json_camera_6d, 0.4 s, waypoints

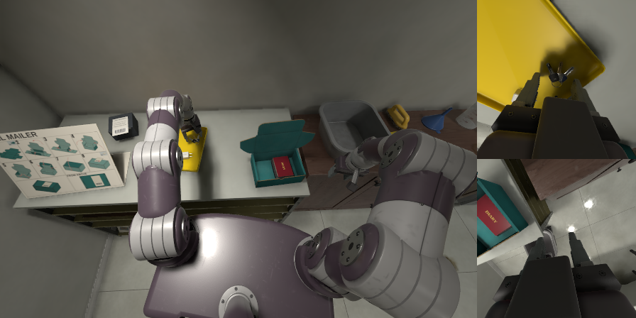R 392 63 747, 3 39 92, 98 17 -10, 48. L -233 -117 982, -1 51 86, 90 -37 23, 64. Base. Head 9 59. Camera 1675, 0 -51 -86
{"right": {"position": [0.392, 0.063, 0.747], "rotation": [0.193, -0.907, 0.374, 0.981, 0.166, -0.104], "gripper": 0.048}, "left": {"position": [-0.233, -0.117, 0.982], "rotation": [-0.438, -0.772, 0.460, 0.899, -0.373, 0.230], "gripper": 0.064}, "base": [0.000, 0.000, 0.000], "head": [0.152, 1.028]}

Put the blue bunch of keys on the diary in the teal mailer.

{"right": {"position": [0.392, 0.063, 0.747], "rotation": [0.194, -0.907, 0.373, 0.981, 0.167, -0.103], "gripper": 0.048}, "left": {"position": [-0.228, -0.119, 0.982], "rotation": [-0.438, -0.772, 0.460, 0.899, -0.373, 0.229], "gripper": 0.064}, "base": [0.000, 0.000, 0.000], "head": [0.152, 1.028]}
